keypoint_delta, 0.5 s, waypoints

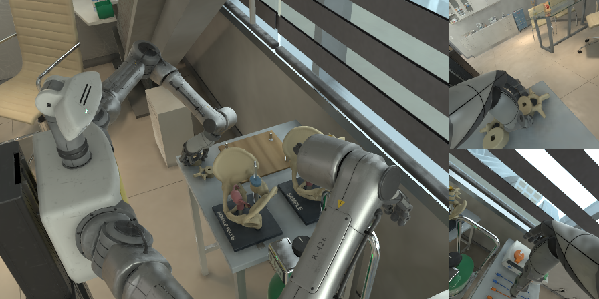R 219 653 554, 0 100 0, 93 0 37, 104, tips 9 -10 133, 25 112 135, 7 113 135, -11 113 131. L -184 1104 1282, -6 98 20, 95 0 30, 40, tips 14 -23 134, 26 -79 135, 7 -80 135, -11 -43 67. Base. Camera 1117, -4 64 77, 100 7 0

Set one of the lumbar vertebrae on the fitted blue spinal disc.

R500500500500500500500500500 L502485500485501494512500503t501483496i499510498m500509498r500499494 B500500500
